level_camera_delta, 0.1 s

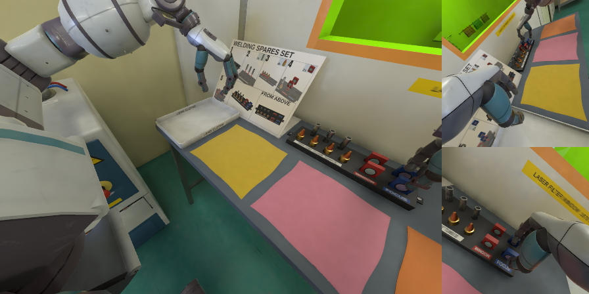R 494 315 212, 7 100 3, 70 -7 71, 42, tips 21 27 153, 30 89 155, 6 89 154. L -18 213 504, 0 100 0, -99 0 11, 50, tips 21 -23 153, 30 -93 155, 5 -93 154. Base. Head 48 45. Camera 395, 0 71 71, 100 0 0

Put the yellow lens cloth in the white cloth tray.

R491472498500498500508t500496500i500504500m500504500 L500500500500500500501t500500500 B500500500
